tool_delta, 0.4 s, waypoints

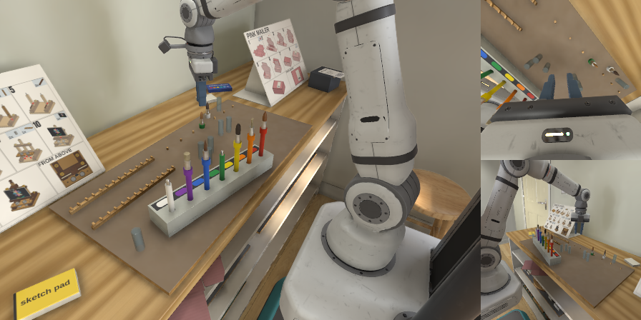R -96 337 743, 0 100 -1, -28 1 96, 24. Base. Camera 502, 3 59 81, 100 -5 0

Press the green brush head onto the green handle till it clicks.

R486602545499500489500 B500500500
